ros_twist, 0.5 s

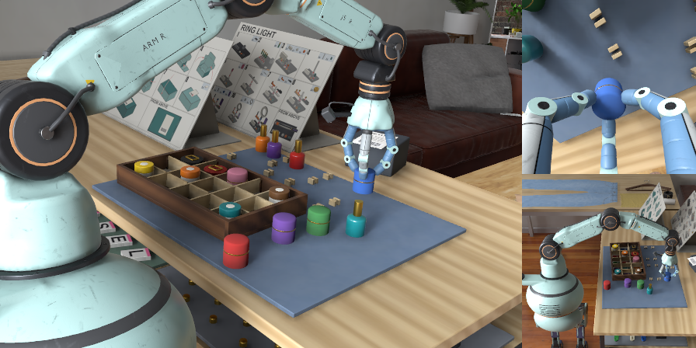R -39 -671 89, -1 -2 -100, 54 -84 1, 34, tips 0 -25 146, 22 12 146, -21 12 146. Base. Camera -789 271 518, 70 -62 -36, -64 -76 6

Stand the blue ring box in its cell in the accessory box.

twist: {linear: {x: 0.163, y: 0.132, z: 0.061}, angular: {x: 0.01, y: 0.00, z: 0.13}}
gripper: {position: 0.019}
thumb: {thumb_x: 0.000, thumb_y: 0.002, thumb_z: 0.000}
index: {index_x: -0.004, index_y: -0.003, index_z: -0.003}
middle: {middle_x: 0.004, middle_y: -0.002, middle_z: -0.002}
cmd_vel: {linear: {x: 0.000, y: 0.000}, angular: {z: 0.000}}
